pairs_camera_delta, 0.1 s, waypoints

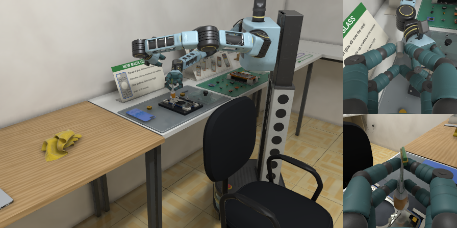R 9 -146 1642, -11 57 -81, -99 -5 10, 0, tips 19 -4 129, 19 9 129, -19 12 129, -19 -10 129. L -68 -270 1618, 34 9 94, 89 29 -35, 10, tips 18 13 130, 19 -13 130, -19 -6 131, -19 5 131. Base. Camera 685, 0 -90 -43

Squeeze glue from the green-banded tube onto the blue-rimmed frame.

R: position x=-4 y=+2 z=-4 rotation rx=+0.1 ry=+0.3 rz=-0.1 thumb thumb_x=+0 thumb_y=+16 thumb_z=-10 index index_x=+0 index_y=-29 index_z=-20 middle middle_x=+0 middle_y=-30 middle_z=-19 ring ring_x=+0 ring_y=+31 ring_z=-20 | L: position x=-1 y=+0 z=+0 rotation rx=+0.2 ry=+0.3 rz=+0.5 grip=-10 thumb thumb_x=+0 thumb_y=-8 thumb_z=-3 index index_x=+0 index_y=+12 index_z=-5 middle middle_x=+0 middle_y=+15 middle_z=-7 ring ring_x=+0 ring_y=-15 ring_z=-8 | base forward=+1 left=+0 turn_left=+0.0
